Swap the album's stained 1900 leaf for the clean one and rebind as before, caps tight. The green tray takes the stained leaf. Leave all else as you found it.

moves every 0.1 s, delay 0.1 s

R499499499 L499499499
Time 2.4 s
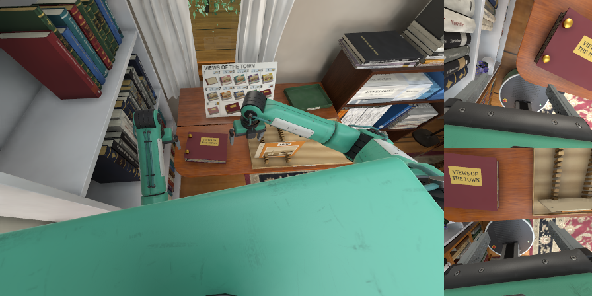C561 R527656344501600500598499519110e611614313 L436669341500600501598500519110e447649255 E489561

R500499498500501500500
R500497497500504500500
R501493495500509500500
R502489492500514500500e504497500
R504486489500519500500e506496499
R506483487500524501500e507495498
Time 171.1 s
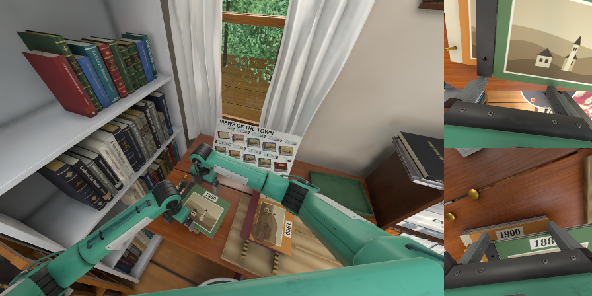C545 R485675358501600496586497450110e571625317 L461676318504600501586497450110e392638261 E494545

R495502488
hold
hold
R484504494495499503500 L496499514503499498500
R474506499 L486499520502499498500
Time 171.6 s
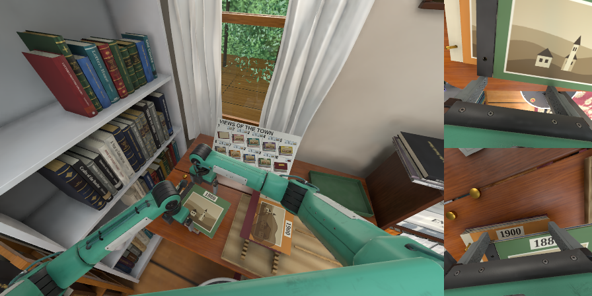C545 R484675358502600496587497450110e570625317 L461676318504600502587497450110e392638261 E494545

R468507502494499503500 L480500523501499498500
R468508502 L480500522
R469507502494498503500 L481499522502499499500
R471505500 L484499521502499499500
R479503495 L492498517
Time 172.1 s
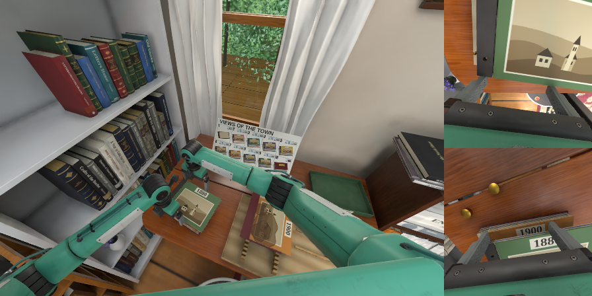C545 R474678364501600493587496450110e556620319 L450677324503600498586496450110e387634261 E494545

R488501490496499503500
L506496509504499498500
R494501487
hold
hold
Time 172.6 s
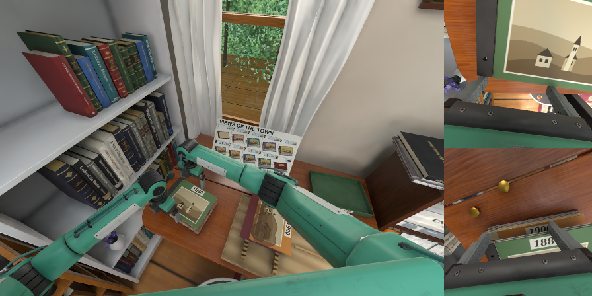C545 R469679367500600491587496450110e551618320 L445678327502600497586496450110e385632262 E494545

R493502487496498502500 L506498508504498498500
R493502487 L507499507
R493503487 L507500508
R494505487496498503500 L507500508
R494505487 L506501508
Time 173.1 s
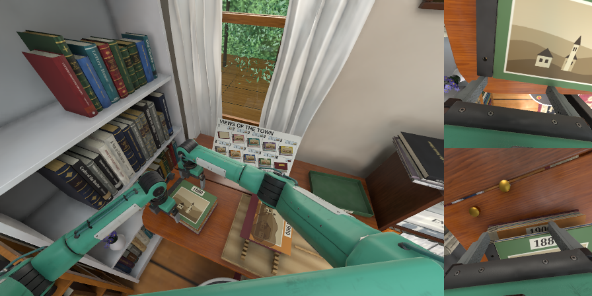C545 R469680367500600491587496451110e551618320 L445678327502600497587496451110e386633262 E494545

R494505487 L506501508
hold
hold
R494499487495498500500 L506495508502499496500
R495495486 L508490507
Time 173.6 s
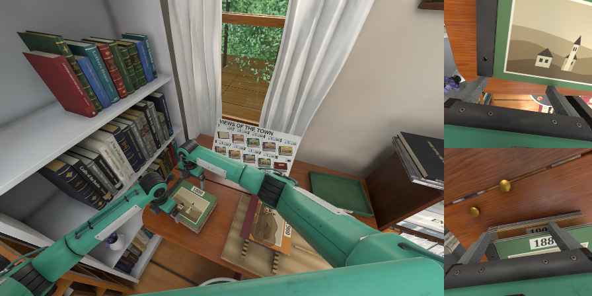C545 R469680367499600491587497451110e551619320 L445679327501600498587498451110e385633262 E494545

R504494482e487501496 L516489503
R514496476 L526492497503499497500
R519499473 L531495494
R519499474 L531495495
R518500474 L530496495
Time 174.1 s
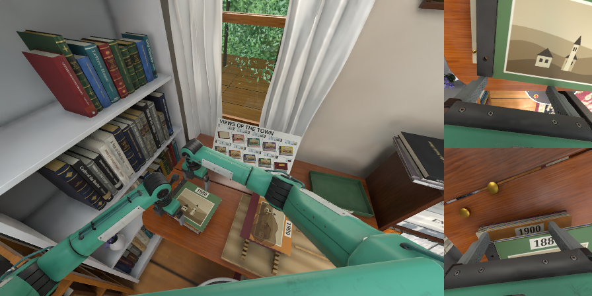C545 R476678363501600491587495451110e559622319 L452676323503600496587495451110e388634262 E494545

R516501475 L528497496
R508502480 L520497500
hold
R494501487496499502500
L506498508
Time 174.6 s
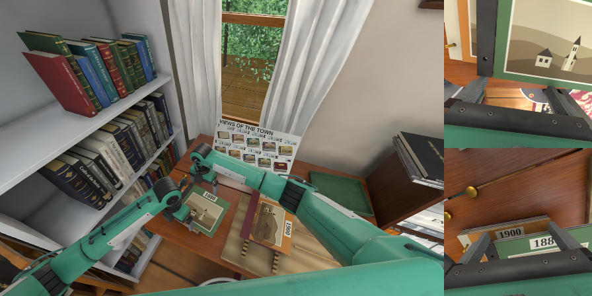C545 R484677358501600490587495451110e569625317 L460675318503600496587495451110e393638263 E494545

hold
R493502489 L505498509
R485502494 L497499514504499498500
R475503499 L487500520
R469504502497499503500 L482501522
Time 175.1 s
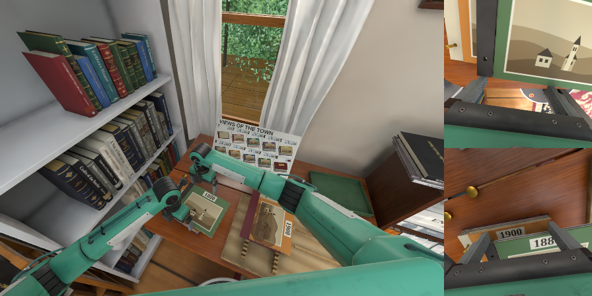C545 R484677358501600490587494451110e567624318 L460676319503600496587495451110e392637263 E494545

R468504502 L481501523505499498500
R470503501497498503500e448489499 L482501522
R471502500 L484500521
R480502495 L492499516504499499500
hold
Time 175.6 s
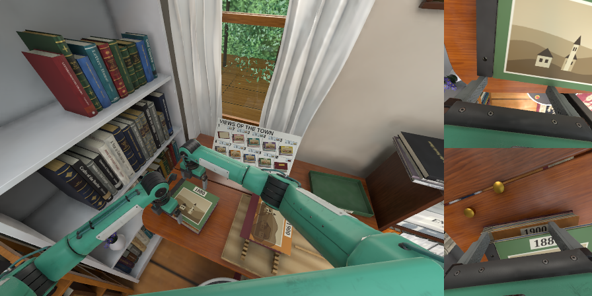C545 R472679365500600490587495451110e552619319 L448677326503600496587495451110e386633262 E494545

L506497509
R494501487
hold
L505497509
R492501488 L505497509
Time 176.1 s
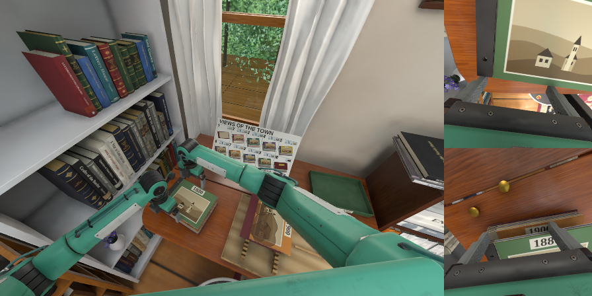C545 R469679367500600491587496451110e551619320 L446678327502600496587496451110e386633262 E494545

R492502487496498503500 L505497509
R492503487 L505499508
R493505487 L506501508
R493505487 L506501508
R494504487 L506500509
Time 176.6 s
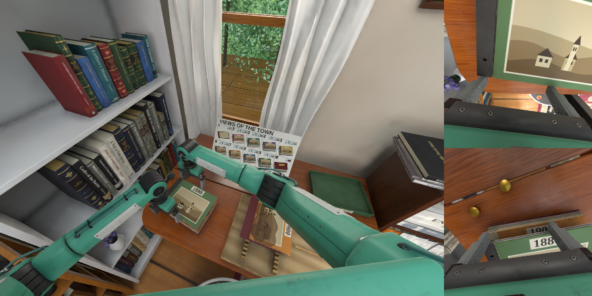C545 R469680367499600491587496451110e551619319 L445678327502600496587496451110e386633262 E494545

L506500508503499498500
R494504487
hold
hold
R495502487 L507496508
R495500486495499501500 L507494508502499496500
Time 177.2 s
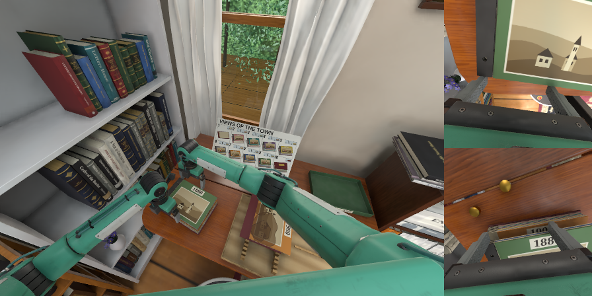C545 R469680367499600491587497451110e551619320 L445679327501600497587497451110e386633262 E494545

R495499486 L507494508
R494499486496498501500
L507496508
hold
hold
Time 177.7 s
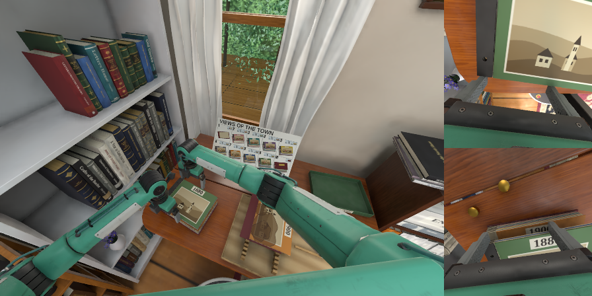C545 R469679366500600490587495451110e551619320 L446678327502600495587495451110e386633262 E494545

R494500487 L506497509505499498500
R494499487497498503500
R494501487 L506498508
R494504487 L506500508
R493505487 L506501509
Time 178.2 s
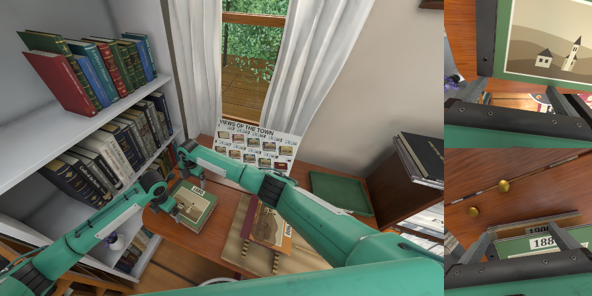C545 R470679366500600491587496451110e551619320 L446678327502600496587496451110e386633262 E494545

R493505488 L506501509
hold
hold
R493503488 L505497509
R492501488 L504495510503499497500
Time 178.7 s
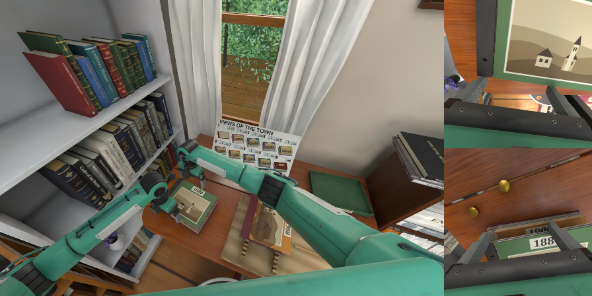C545 R469680367499600491587496451110e551619320 L446679327502600496587497451110e386633262 E494545

R492501488496499501500
L505496509503499497500
hold
hold
R493500487
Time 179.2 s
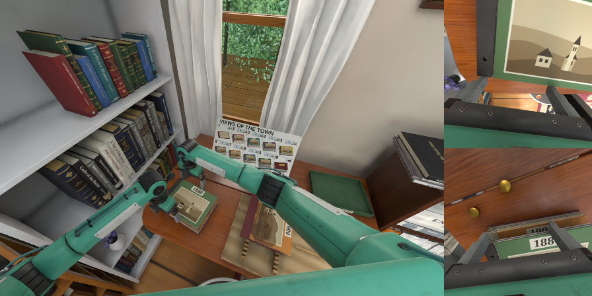C545 R469680367500600491587495451110e550618320 L445678327502600495587496451110e386632262 E494545

R493500487 L506497508
R493498487 L506496508
R494498487497498503500 L507497508505498498500
R494501487 L507499508
R494504487 L506500508
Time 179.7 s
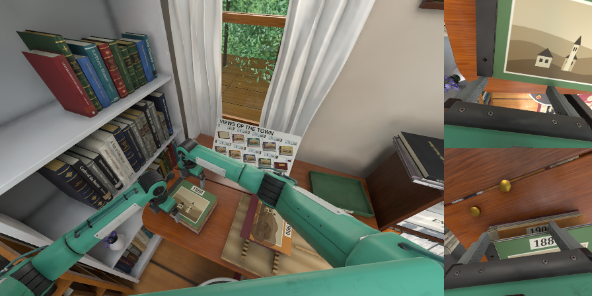C545 R469679367500600491587496451110e551618320 L446678327502600496587496451110e386632262 E494545

R493505487 L505501509
R493505487 L505501509
hold
R494503487
L506499508
hold
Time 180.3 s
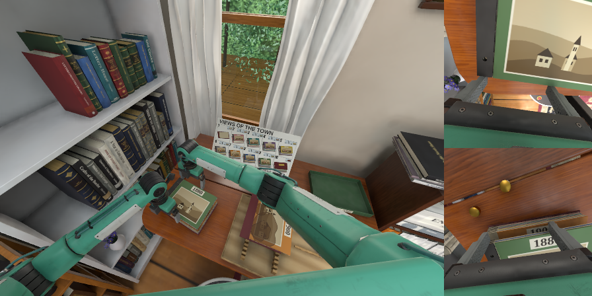C545 R469680367499600491587496451110e551619320 L445679327502600497587497451110e386633262 E494545

R494502487496498501500 L507498508
R494500487 L508495508503498496500
R495499487495497501500 L509494507503497496500
hold
hold
R494500487 L506497509503499498500
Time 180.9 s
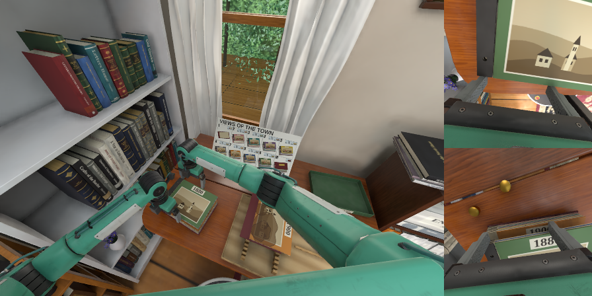C545 R469679367501600490588495452110e550618320 L446678327503600496588495452110e386633262 E494545

hold
hold
R493501487 L506497508504498498500
R493500487497498503500
R493501487 L506498508
R493504487 L506500509
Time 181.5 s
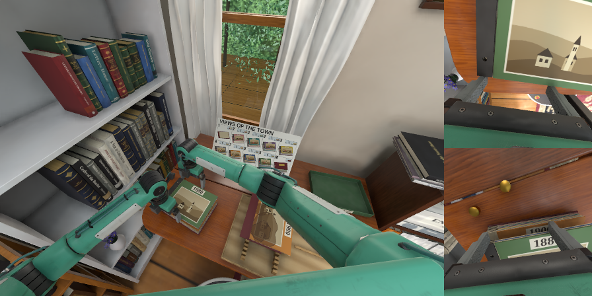C545 R469679367501600491588495452110e551618320 L446678327503600496588495452110e386633262 E494545

R493505487 L506501509504498498500
R493505487 L506501508
L506501508
hold
hold
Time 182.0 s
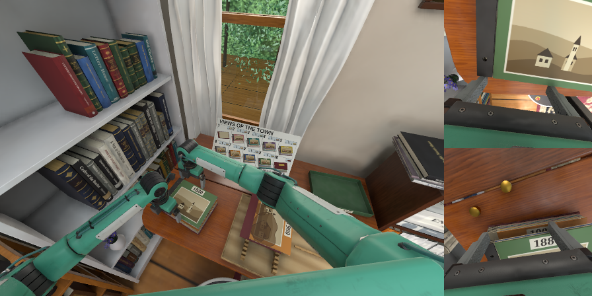C545 R469680367500600492588496453110e550618320 L446679327502600497588497453110e386633262 E494545

R494502486495500501500 L503498508503501497500
R494500485495502501500 L501496509503503496500
R494499485 L502495509
R494499486496500501500 L505496508503500497500
hold
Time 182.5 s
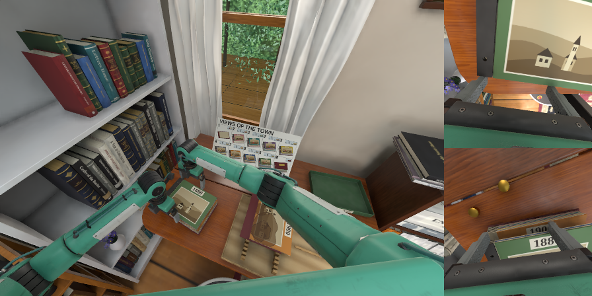C545 R469680366500600491586495449110e551618320 L445678327503600496586495449110e385632261 E494545

hold
hold
R493500488497498503500 L506496508
R493499488 L506495508504498499500
R493501488 L506497508
R494503487 L507500508
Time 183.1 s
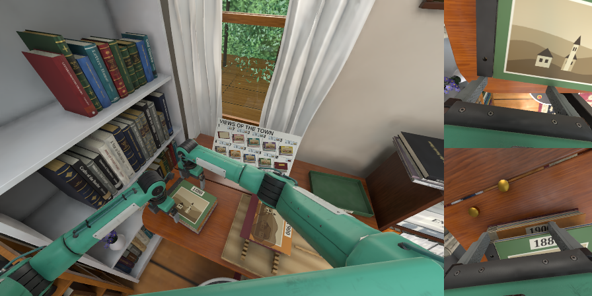C545 R469679366500600491586495450110e551618320 L445678327503600496586496449110e385632262 E494545

R494505487 L506502508
R494505488 L506501509
L506500508
hold
hold
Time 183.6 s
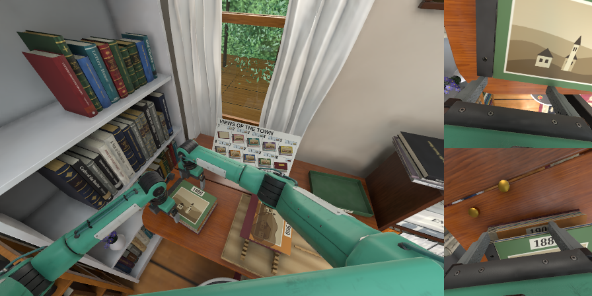C545 R469680367499600491586496450110e551619320 L445679327502600497586497450110e385632262 E494545

R494502487 L506498508
R494501487 L506496508
R494500488 L506496509
hold
L507497509
R494501488
R494502488 L507498509
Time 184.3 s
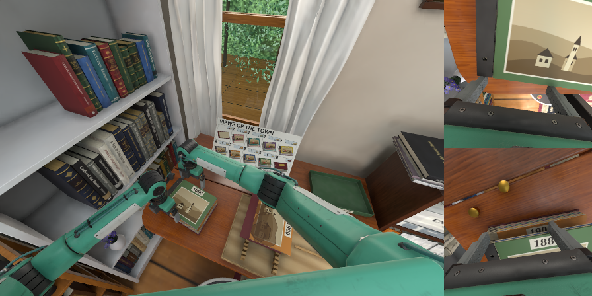C545 R469680367500600491586496450110e551618320 L445678327502600496586496449110e386632262 E494545

R494503488 L506499509
R494503487 L506500509
R494503487
hold
hold
R494504488 L506500508
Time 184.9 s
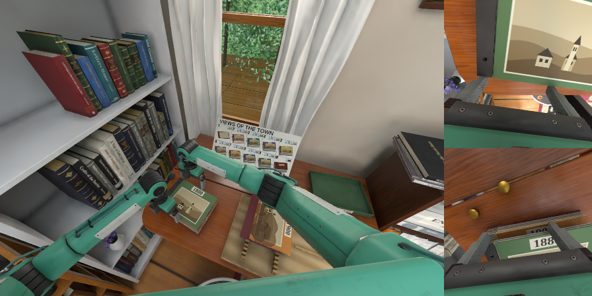C545 R469681367500600491586496450110e551619320 L445679328502600496586496449110e386633262 E494545

R494507488 L506503507
R495508489 L505504506
R495508489 L505504506
R496505490 L505502506
L506500506
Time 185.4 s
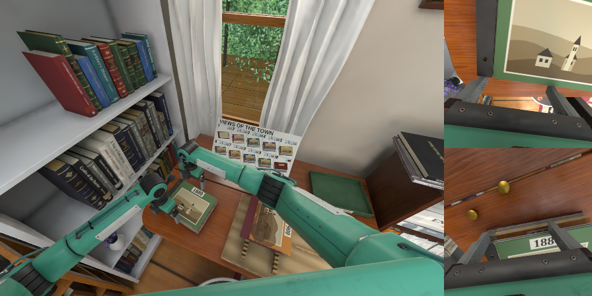C545 R469682367499600491586496450110e550619320 L445681328502600497586496450110e386633261 E494545

hold
R495502491 L505498507
R495501490 L504497506
R495500489 L504497505
hold
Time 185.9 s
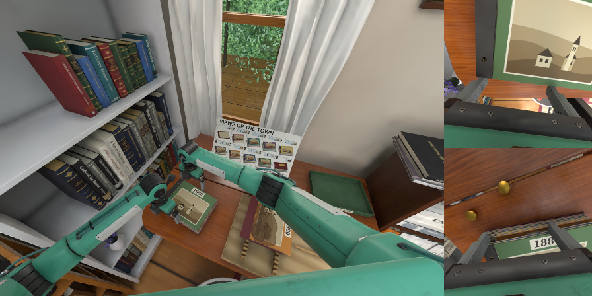C545 R469684367500600490587496450110e550619319 L445682328503600497586496450110e386633261 E494545

L506498506
R496501491
hold
hold
R496500490
L505498506
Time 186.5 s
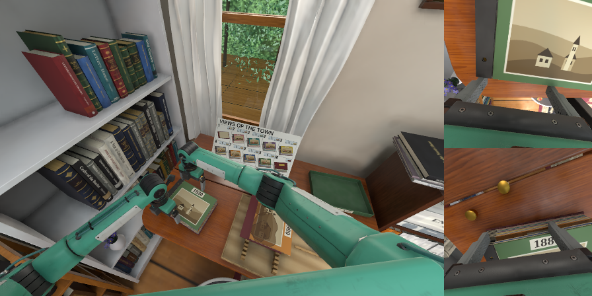C545 R469684367500600490587495450110e550619319 L445682327503600497586496450110e386633261 E494545

hold
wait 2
R497501491 L506498507
L507498507
R497502490 L507499506
R497502490
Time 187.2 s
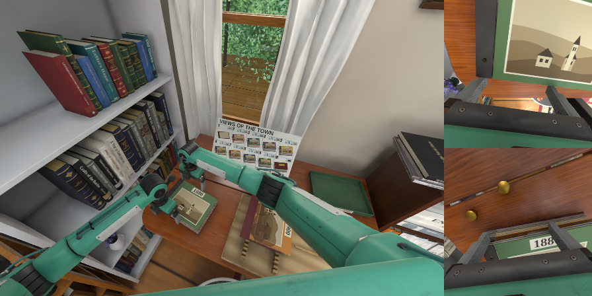C545 R470684367500600490587496450110e550619319 L445682328503600497586496450110e386633261 E494545

R497502491 L506499507
R496502491e473496495
R496502490 L505499506
R496502490
R496503490
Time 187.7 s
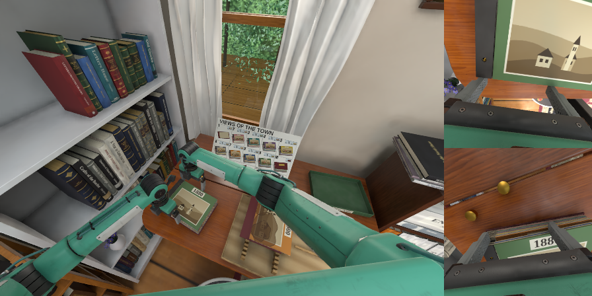C545 R469684367499600490587496450109e550620319 L445683328503600497587496450110e386633261 E494545

hold
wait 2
L506499506
R496502491 L506500506
R496504490 L506501506
R496504490 L505501506
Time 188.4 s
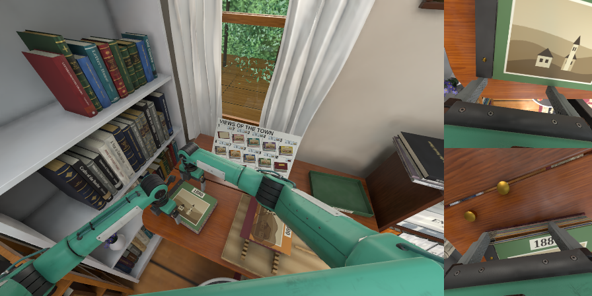C545 R469685367500600490587496450109e550620319 L445683328503600497587496450110e386633261 E494545

R496505490 L505501506
R496505490 L505501507
hold
hold
hold
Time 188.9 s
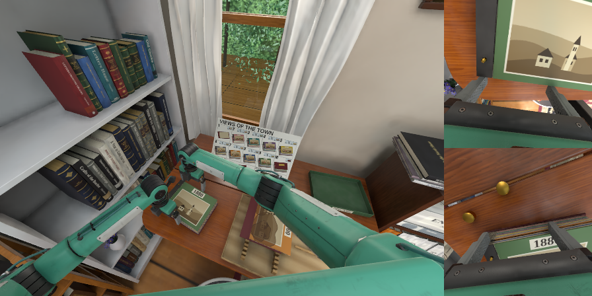C545 R470686367500599490587495450110e549620319 L445684328503600496586495450110e386634261 E494545

R499503496 L503498503
R501502500 L501497499
R503491503 L499493496
R506478505 L498487494
R509470503499502502500 L500479494501500500500
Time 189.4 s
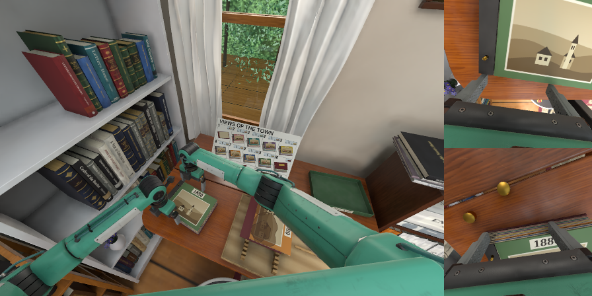C545 R470685367499599488587495451110e549619319 L445683327504600499587496450110e385633259 E494545

R515472497499505503493 L503473494502500500500
R527477488499511504500e521509497 L509469492504500501500
R540482480499517506494e535520489 L514469490505500501500
R547486476498521507500e542523483 L512480492504500501500
R548487475498521507494e542520481
